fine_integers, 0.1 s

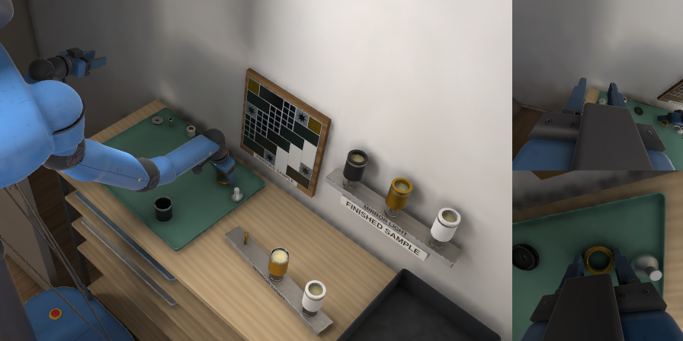R 680 -173 28, 29 0 -96, -1 -100 0, 56. L 518 273 360, 94 12 -32, 12 -99 0, 42. Base. Camera -368 -1126 1573, 54 42 -73, 68 -73 8
67966,-17321,2773,-31049,234,-4642,5562,51794,27270,36023,-24874,-1525,-17944,4163,0,0,0

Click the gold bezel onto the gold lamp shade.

67745,-17832,4888,-31054,302,-4649,4398,51759,27279,36038,-24874,-1524,-17942,4163,2,2,0
